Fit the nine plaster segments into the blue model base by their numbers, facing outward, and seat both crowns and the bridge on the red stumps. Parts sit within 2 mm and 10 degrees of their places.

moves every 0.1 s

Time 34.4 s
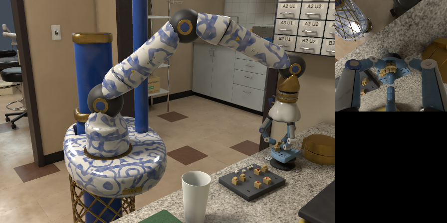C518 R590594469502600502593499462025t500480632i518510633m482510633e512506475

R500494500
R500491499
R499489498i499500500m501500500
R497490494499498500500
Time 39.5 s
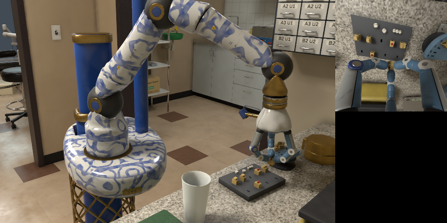C518 R572588435506600495595496531014t500484632i513508632m488507633e497496462

R521488535501457501500
R523492539500452500500
R522496537500455499500
R519499533500460499500
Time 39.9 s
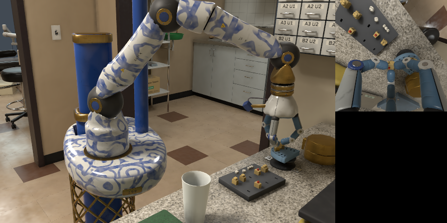C518 R581584451507600499555497584014t500484632i513508632m488507633e500498462

R514501524501470499500
R510503517501479499500e507505502
R505506508500489499500
R501509503
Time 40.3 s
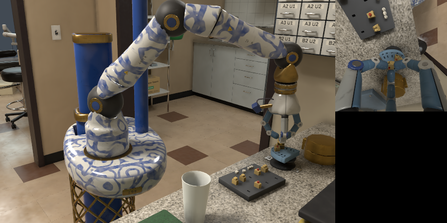C518 R586585459508600501524497597014t500484632i513508632m488507633e503501463

R500508500
R500504499
hold
R499500500
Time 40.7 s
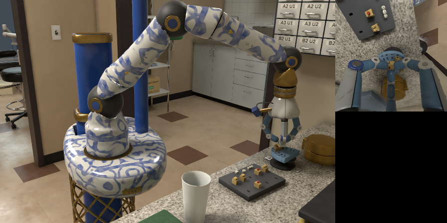C518 R586587459508600501524497597014t500484632i513508632m488507633e504501462

hold
hold
R500503500500500502500
R500506500500501504500
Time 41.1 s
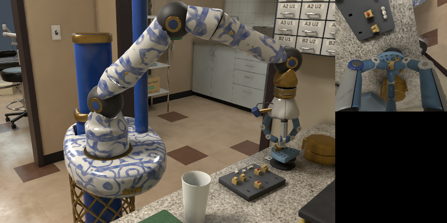C518 R586588459506600502524497597014t500484632i513508632m488507633e504502462

R501506500
R500505500
R499503500
R499502501
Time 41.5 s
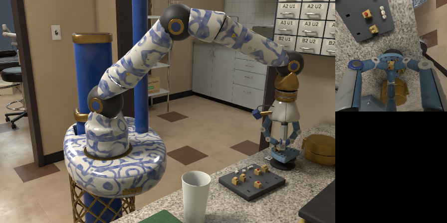C518 R586590459505600501525497597014t500484632i513508632m488507633e506503462

hold
R500500501
R500500501
hold
hold
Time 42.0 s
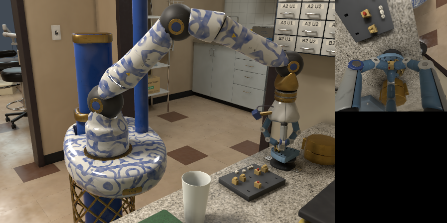C518 R586591460505600501525497597014t500484632i513508632m488507633e506503462

hold
R500500500
R500501500
hold
R499501500
R499502500
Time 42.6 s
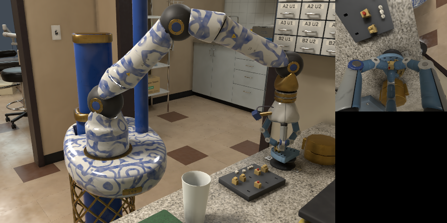C518 R586591460505600501525497597014t500484632i513508632m488507633e506503462

R500502500
hold
hold
hold
R500501500
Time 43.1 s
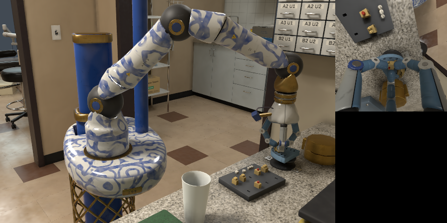C518 R586592460505600501525497597014t500484632i513508632m488507633e506503462

R500502500
R500502500
Ri498498499m502498498
Rt500501500i499499500m501499500
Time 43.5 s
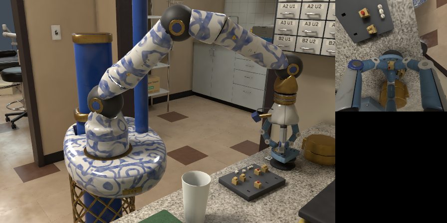C518 R586593460505600501525497597014t500484632i513508632m488507633e507503462

R500500500t500499500i501500500m499500500
Rt500498500i501501500m499501500
Rt500497500i502502500m498502500
Rt500499500m497502500
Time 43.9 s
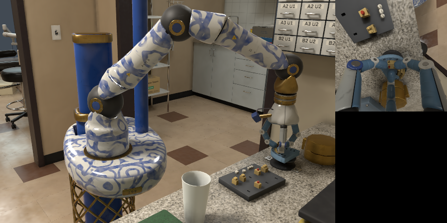C518 R586593460505600501525497597017t500482632i514508633m487507633e507504462

hold
R500497500
R500495500
R500491500
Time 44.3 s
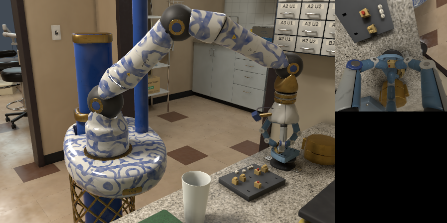C518 R586592460505600501525497597020t500482632i515509633m485509633e506503462

R499489498500501500500i500499500
R494491492500507500500
R488495484500516500500
R481496474500526500500
